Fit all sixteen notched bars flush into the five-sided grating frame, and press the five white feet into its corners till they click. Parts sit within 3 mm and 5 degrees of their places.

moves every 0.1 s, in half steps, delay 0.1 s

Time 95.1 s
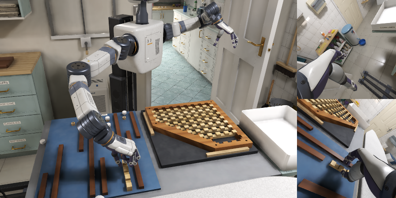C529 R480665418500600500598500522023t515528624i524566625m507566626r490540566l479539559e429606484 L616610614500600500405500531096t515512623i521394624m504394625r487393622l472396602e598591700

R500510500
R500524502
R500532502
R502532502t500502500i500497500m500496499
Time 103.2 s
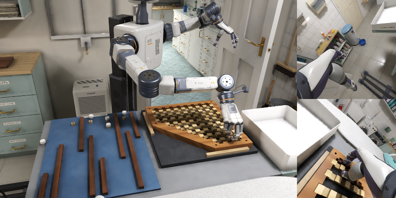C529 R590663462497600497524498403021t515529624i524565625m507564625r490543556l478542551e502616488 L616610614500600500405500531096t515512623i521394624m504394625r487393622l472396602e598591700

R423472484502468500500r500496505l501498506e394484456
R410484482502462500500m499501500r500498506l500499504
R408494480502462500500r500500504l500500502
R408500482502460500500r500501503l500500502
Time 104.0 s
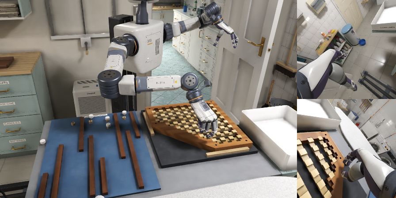C529 R556657455499600497569498428023t515528624i524566625m506566625r490540565l478540558e453611478 L616610614500600499405500531096t515512623i521394624m504394625r487393622l472396602e598591700

R406500481502460500500
R406500481502460500500
R408500480502460502500
R408500480502460502500l501499501
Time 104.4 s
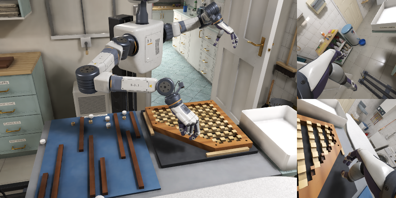C529 R537657451500600497587499450024t515528624i523567626m506566625r490541566l478540559e432606482 L616610614500600499405500531096t515512623i521394624m504394625r487393622l472396602e598591700

R410500480502460500500
R408500480502460500500
R406500481502460502500
R408500480502460502500
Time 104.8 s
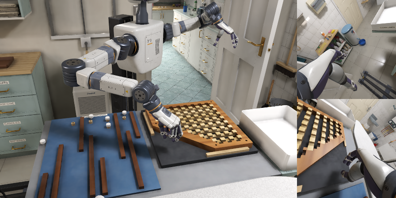C529 R518657447500600498597499476024t515528624i523567626m506566625r490541566l479539560e419602488 L616610614500600500405500531096t515512623i521394624m504394625r487393622l472396602e598591700

R408502480502460500500
R408504480502460500500
R410512482500460502500
R416524483500462502500
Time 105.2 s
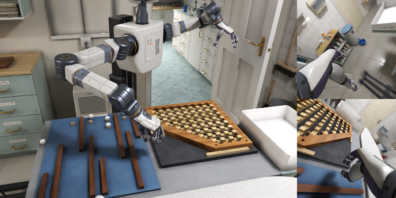C529 R501657443501600499600499500024t515528624i523567626m506566625r490541566l479539560e414599492 L616610614500600500405500531096t515512623i521394624m504394625r487393622l472396602e598591700

R433536486502470502500
R458542490502480500500
R481536495500490500500
R494520499
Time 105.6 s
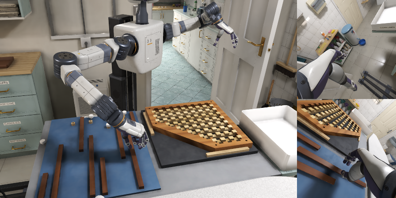C529 R487663440501600500598499521024t515528624i523567626m506566625r490541566l479539560e413598492 L616610614500600500405500531096t515512623i521394624m504394625r487393622l472396602e598591700

hold
hold
hold
R500516500
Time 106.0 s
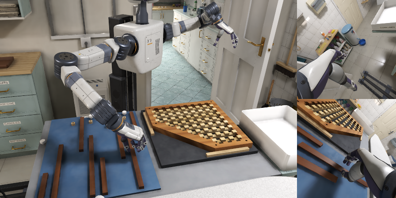C529 R486666440500600500597500522024t515528624i523567626m506566625r490541566l479539560e413599492 L616610614500600500405500531096t515512623i521394624m504394625r487393622l472396602e598591700

R500530502
R500538502
R500532502t500503501i500494500m500496501
R500522500
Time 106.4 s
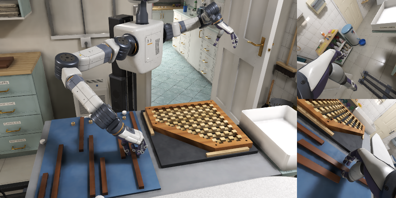C529 R487672441500600500597500522024t515528624i523567626m506566625r490541566l479539560e414599492 L616610614500600500405500531096t515512623i521394624m504394625r487393622l472396602e598591700

R498510500t500504500i500494499m500495500
Rt500501499i500498499m500499499
Rt500508497i500495498m500496498r500500499l500500499
R500500500t501516495i499492498m500493497r500500497l500500497
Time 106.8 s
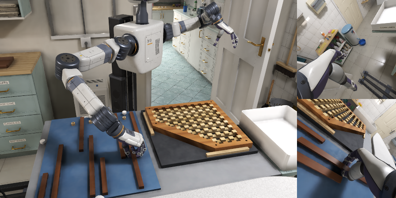C529 R486674441500600500597500522016t515531624i524561625m506562625r490540566l479539559e415600491 L616610614500600500405500531096t515512623i521394624m504394625r487393622l472396602e598591700

Rt502520494i499490497m500491497l501500497
Ri498490497m500491496r500500497
R500490500m499491496r500500497l501501497
R500470500
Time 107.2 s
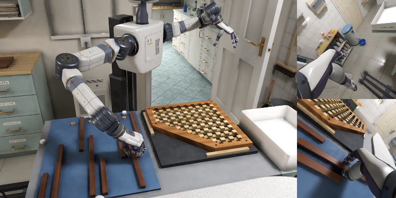C529 R486674441500600500597500522013t515533624i524560625m507561625r490540563l479539557e415600491 L616610614500600500405500531096t515512623i521394624m504394625r487393622l472396602e598591700

R505446503r500500497
R513424508r500500497l500500498
R535420519502500498500
R562432533501500496500r499501497l500500498
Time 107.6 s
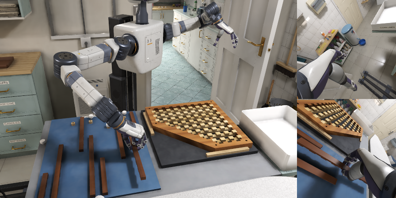C529 R490660442501600500597499522013t515533624i523560625m506561625r491540559l479540553e413598493 L616610614500600500405500531096t515512623i521394624m504394625r487393622l472396602e598591700

R582458546501500494500
R593480550501500492500
R598492555500500490500r500501499l500501499
R598500555501500492500
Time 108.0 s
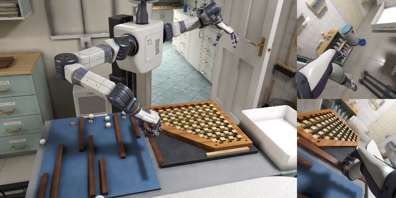C529 R505654451505600500597495522013t515533624i523560625m506561625r490541557l479540552e415599491 L616610614500600500405500531096t515512623i521394624m504394625r487393622l472396602e598591700

R598500555501500492500
R598500553502500489500r500501499l500501499
R598500553502500489500e545516475
R598500553501500492500e550512474
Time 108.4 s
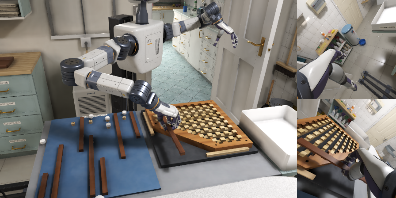C529 R528654464512599502597488522013t515533624i523560625m506561625r490542556l478542551e424604486 L616610614500600500405500531096t515512623i521394624m504394625r487393622l472396602e598590700

R598498555501500492500
R598500555500500490500
R598500555500500490500
R598500553500500490500
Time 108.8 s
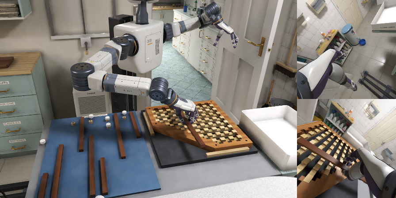C529 R546654474517599502596483522013t515533624i523560625m506561625r490542556l478542550e433606482 L616610614500600500405500531096t515512623i521394624m504394625r487393622l472396602e598591700

R596500554501500492500
R596500554501500492500
R598500555500500490500
R598500553500500490500e584512493
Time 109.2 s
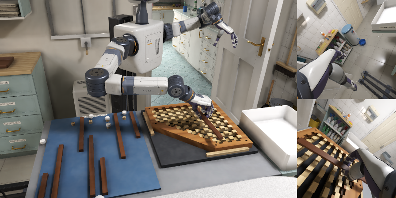C529 R568654486524597503595476522013t515533624i523560625m506561625r490542556l478542550e453612478 L616610614500600500405500531096t515512623i521394624m504394625r487393622l472396602e598591700

R593506552501500492500
R587514549501500492500
R567528538
R538534522499500496500
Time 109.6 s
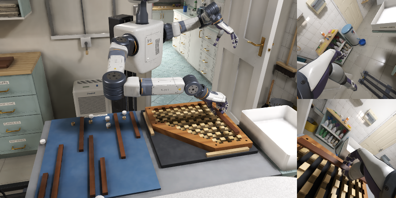C529 R584656495528596504593472522013t515533624i523560625m506561625r490542556l478542550e466614478 L616610614500600500405500531096t515512623i521394624m504394625r487393622l472396602e598591700

R516530510499500496500
hold
R500504500
hold
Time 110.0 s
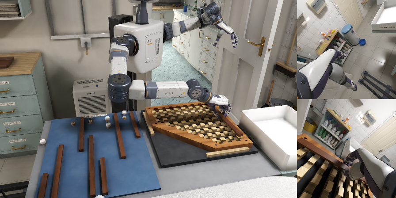C529 R588661497530595503593470522013t515533624i523560625m506561625r490542556l478542550e470617479 L616610614500600500405500531096t515512623i521394624m504394625r487393622l472396602e598591700

hold
R500508498504500497500
R500514498505502495500
R500516498503502495500
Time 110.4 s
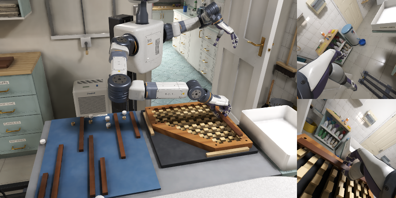C529 R588662497531595505593469521013t515533624i523560625m506561625r490542556l478542550e470618479 L616610614500600500405500531096t515512623i521394624m504394625r487393622l472396602e598591700

R500512500502500498500
R501506504
R501502506502500500500
R501504504504500501500
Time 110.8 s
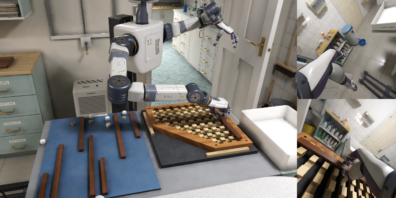C529 R588664498532594506592467521013t515533624i523560625m506561625r490542556l478542550e470619479 L616610614500600500405500531096t515512623i521394624m504394625r487393622l472396602e598591700

R500506500507500503500
R498506498503500508500
R498502498500500510500
R498500498498500512500
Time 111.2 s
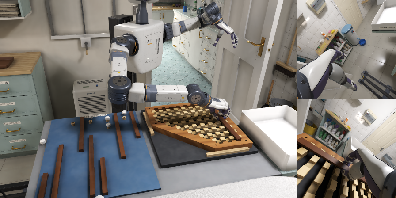C529 R588665498529595508593470520013t515533624i523560625m506561625r490542556l478542550e470620479 L616610614500600500405500531096t515512623i521394624m504394625r487393622l472396602e598591700

R498500498496500515500
R500500500495500519500
R502500502495500521500
R504500501495500521500
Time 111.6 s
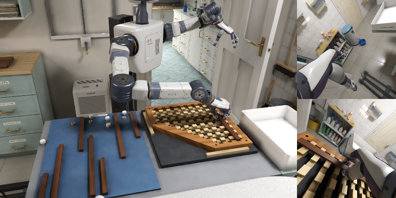C529 R588665497516599505596483521013t515533624i523560625m506561625r490542556l478542550e476617479 L616610614500600500405500531096t515512623i521394624m504394625r487393622l472396602e598591700

R506500501497500519500e535482503
R504500501498500512500
hold
hold
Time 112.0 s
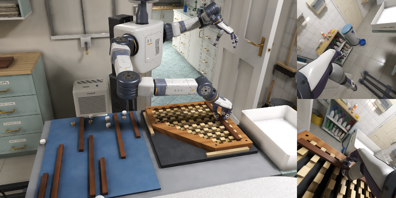C529 R588665498507600504597492521013t515533624i523560625m506561625r490542556l478542550e480614479 L616610614500600500405500531096t515512623i521394624m504394625r487393622l472396602e598591700

Rt502513496i499492497m500493497
Rt501504499i500497499m500498499
Rt500499500i500501500m500501500
Rt500497500i500504500m500504500
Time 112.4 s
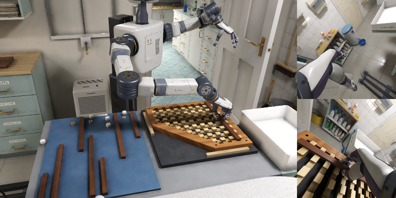C529 R588665498507600504597492521014t515531624i523560625m506561624r490542556l478542550e480614479 L616610614500600500405500531096t515512623i521394624m504394625r487393622l472396602e598591700

Rt500497500i500505500m500504500
hold
Rm500502500
hold
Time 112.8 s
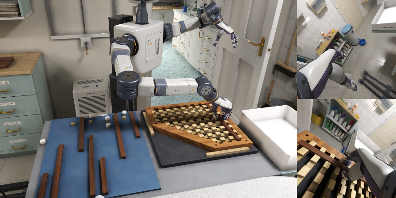C529 R588665498507600504597492521021t515528624i523564625m506564624r490542556l478542550e480614479 L616610614500600500405500531096t515512623i521394624m504394625r487393622l472396602e598591700

hold
Ri500502501
R500496500
R496480499
R486466498
R458462492m500500501r500498503l500499501
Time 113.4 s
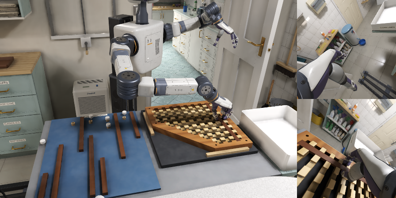C529 R587663497507600504597492521023t515528624i523566626m506565624r490542556l478542550e479613479 L616610614500600500405500531096t515512623i521394624m504394625r487393622l472396602e598591700

R427468489m500501501r500498506l501498505
R402480485500500502500i500500499r500499505l500498504
R392490483r500500503l501499506
R390498483498500502500r500500502e391480501
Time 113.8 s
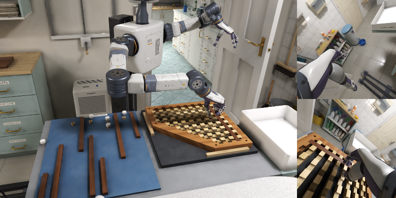C529 R572657495507600503598493521023t515528624i523566625m506566625r490541561l478540555e461610477 L616610614500600500405500531096t515512623i521394624m504394625r487393622l472396602e598591700

R392500485498500502500r500500502l501500504
R392500485r500500502l500500502
R390502483501498504500r500500502
R388502483r500500502l500500501
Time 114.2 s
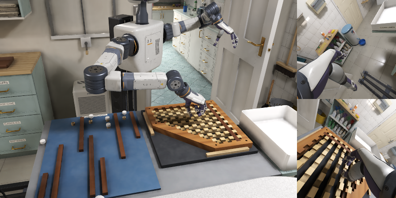C529 R550657492506600502598494521023t515528624i523566625m506566625r490541563l479539559e439606480 L616610614500600499405500531096t515512623i521394624m504394625r487393622l472396602e598591700

R392500485501500504500r500500502
R392500485499500504500
R392500483
R390500483
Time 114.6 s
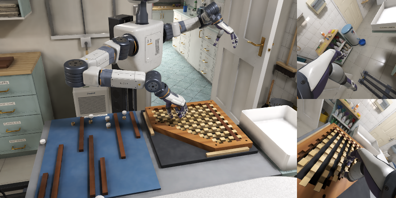C529 R527657488504600501598496521023t515528624i523566625m506566625r490541565l479539560e418601489 L616610614500600499405500531096t515512623i521394624m504394625r487393622l472396602e598591700

R392500483500500502500
R392502485501500504500
R392502483e428476568
R390500483499500504500e434484571
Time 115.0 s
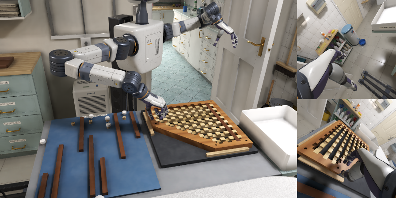C529 R505657485503600501598497521023t515528624i523566625m506566625r490541566l479539560e402595502 L616610614500600499405500531096t515512623i521394624m504394625r487393622l472396602e598591700

R390500483e439486575
R392502485
R392508485500498502500
R402520485501498504500
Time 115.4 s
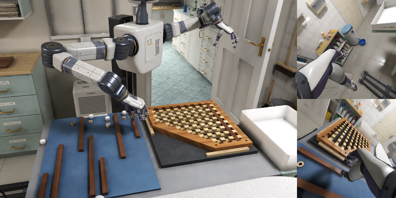C529 R482657481502600500598498521023t515528624i523566625m506566625r490541566l479539560e390592517 L616610614500600500405500531096t515512623i521394624m504394625r487393622l472396602e598591700

R419534487
R446540490
R473538494
R491524497
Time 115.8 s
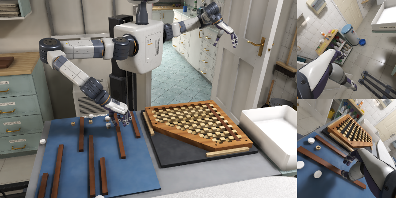C529 R468663479501600501598499522023t515528624i523566625m506566625r490541566l479539560e387592522 L616610614500600499405500531096t515512623i521394624m504394625r487393622l472396602e598591700

hold
R500502502
R500500502498500500500
hold
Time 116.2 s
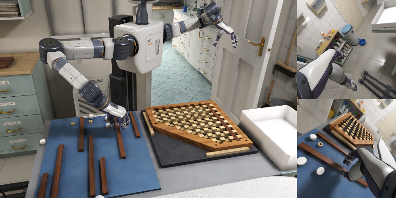C529 R467666479500600501598500522023t515528624i523566625m506566625r490541566l479539560e388592522 L616610614500600500405500531096t515512623i521394624m504394625r487393622l472396602e598591700

hold
R500514498
R502530498
R502536498
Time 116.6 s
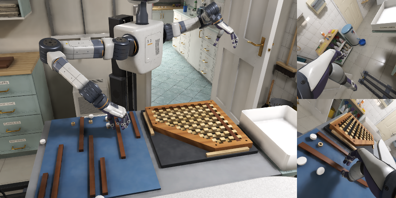C529 R467668479500600500598500522023t515528624i523566625m506566625r490541566l479539560e388592521 L616610614500600500405500531096t515512623i521394624m504394625r487393622l472396602e598591700

R500534500t500505500i500497500m500495500
R500520500
R500510500i500496500m500495500
R500502500t500499500i500496500m500497500
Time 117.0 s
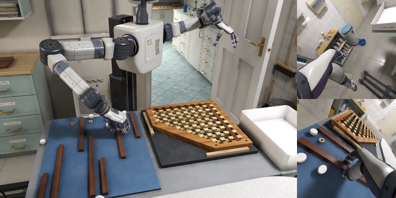C529 R467673479500600500598500522017t515531624i523563625m506562625r490541566l479539560e389593520 L616610614500600500405500531096t515512623i521394624m504394625r487393622l472396602e598591700

Rt500501500i500499501m500499500
Rt501508498i500499499m500496498l500500499
Rt502516495i499496498m500493497r500500497l500500497
Rt502521493i499492497m500491496l501500497
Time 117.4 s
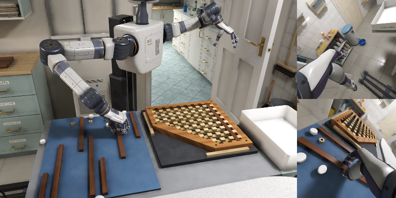C529 R467674479500600500598500522014t515532624i523562625m506561625r490541565l479539559e389593520 L616610614500600500405500531096t515512623i521394624m504394625r487393622l472396602e598591700

R500488500t501519494
R500468500t501518494m499490496r500500497l501501498
R508442501i499491497l500500498
R521420505r500500497l500500498
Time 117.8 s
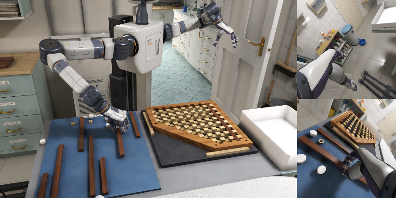C529 R467668478500600500598500522013t516534624i523562625m506561625r490541561l479540555e388592521 L616610614500600500405500531096t515512623i521394624m504394625r487393622l472396602e598591700

R548418509502500498500r500500497l500500498
R579438512501500494500
R603464514503498491500r500501497l500501498
R614484514502498489500
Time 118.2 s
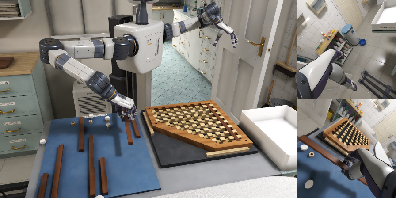C529 R482655481503600500597497522013t516534624i524562625m506561625r490541558l479540553e391592516 L616610614500600500405500531096t515512623i521394624m504394625r487393622l472396602e598591700

R616496514500500490500
R618500518500500490500i499492497r499501499l500501499
R616500518500500490500
R618500518500500490500
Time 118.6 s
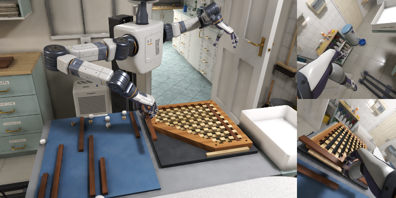C529 R503654484509600501597491523013t516534624i524562625m506561625r490542557l478541552e399594505 L616610614500600500405500531096t515512623i521394624m504394625r487393622l472396602e598591700

R618500516500500490500r500501499
R616500516500500490500
R616498516500500490500
R616498516500500490500e590526445
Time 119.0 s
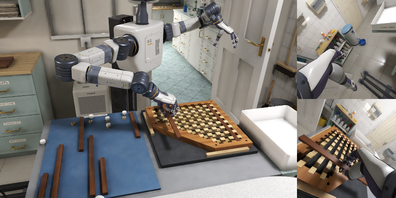C529 R527654487515599502596485523013t516534624i524562625m506561625r490543556l478542551e414600491 L616610614500600500405500531096t515512623i521394624m504394625r487393622l472396602e598591700

R616500516500500490500
R616500516500502490500
R616502516500502490500
R618500516500500490500
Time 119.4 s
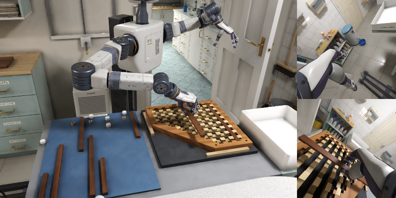C529 R551654491522598503595478522013t516534624i524562625m506561625r490543556l478542551e434605482 L616610614500600500405500531096t515512623i521394624m504394625r487393622l472396602e598591700

R612504517498500490500
R606514516498500490500
R583526511501500492500e574516494
R549536504
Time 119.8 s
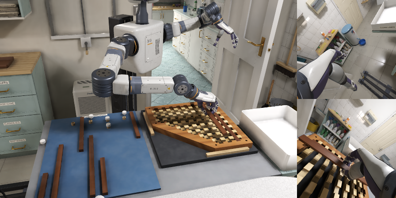C529 R574656495528596503593472523013t516534624i524562625m506561625r490543556l478542551e455611477 L616610614500600500405500531096t515512623i521394624m504394625r487393622l472396602e598591700

R522530500
R504518499
hold
R498500500498500498500
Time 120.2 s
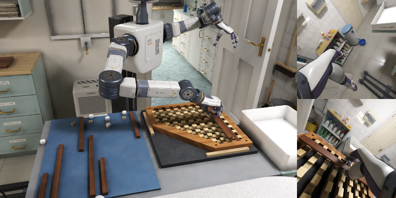C529 R578661495529596504593471522013t516534624i524562625m506561625r490543556l478542551e462613477 L616610614500600500405500531096t515512623i521394624m504394625r487393622l472396602e598591700

hold
hold
R500508498497498496500
R499516496495496495500t500518494i499493498m500489495l500500499
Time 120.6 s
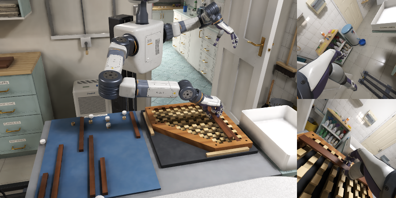C529 R578661495530595503593470523013t516534624i524562625m506561625r490543556l478542551e461613477 L616610614500600500405500531096t515512623i521394624m504394625r487393622l472396602e598591700

R499518496
R500512498498498498500
R499506504500498500500
R499504506502500500500
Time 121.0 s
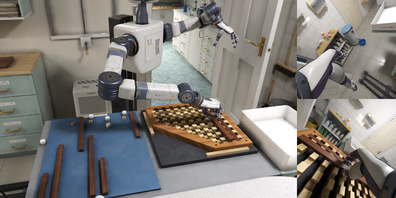C529 R578664494532595501592469525013t515533624i524562625m506561625r490543556l478542551e461614478 L616610614500600500405500531096t515512623i521394624m504394625r487393622l472396602e598591700

R499504504506500501500
R498506500
R500504498503500506500
R500502498500500510500
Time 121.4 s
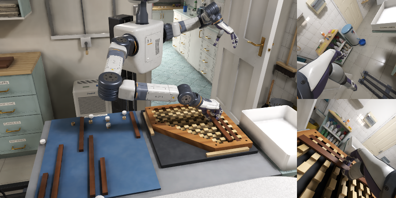C529 R578665495530595504592469524013t515533624i524562625m506561625r490543556l478542551e461615478 L616610614500600500405500531096t515512623i521394624m504394625r487393622l472396602e598591700

R498500498498500514500
R498500500496500515500
R500498500495500517500
R502500500495500521500
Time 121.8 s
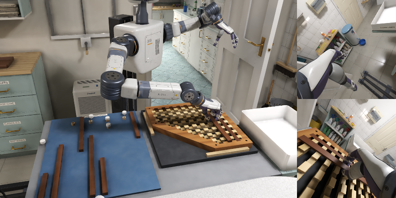C529 R578665495520598502595480525013t515534624i524562625m506561625r490543556l478542551e465613477 L616610614500600500405500531096t515512623i521394624m504394625r487393622l472396602e598591700

R504500501495500521500
R506500501497500519500
R504500499498500512500
R502502500
